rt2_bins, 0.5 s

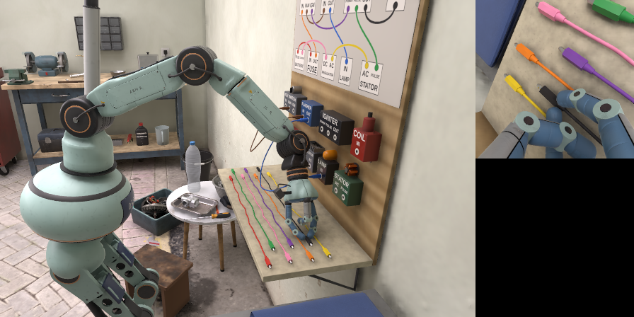R 594 -279 17, 8 -55 -83, -11 82 -56, 19, tips 0 29 102, 11 5 147, -11 6 146. Base. Camera 329 -1035 547, 9 92 -37, 100 -9 1

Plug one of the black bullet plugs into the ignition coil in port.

0 128 128 128 128 128 128 255 128 128 128 127 129 127 128 128 127 128 128 128
